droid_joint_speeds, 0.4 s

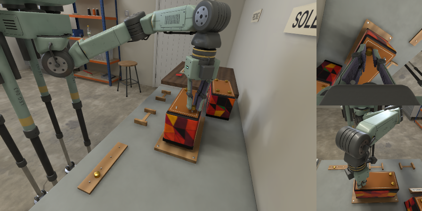R joints -37 114 91 77 66 94 -158, 800 -40 979, 0 1 -100, -89 -46 0, 16. Torso joints 618. Base. Camera 804 -490 1209, -23 84 -49, 95 30 6

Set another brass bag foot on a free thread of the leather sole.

[-0.01, -0.02, 0.02, 0.03, 0.02, -0.03, -0.01, 0.91, 0.000, 0.000, 0.000, 0.000]
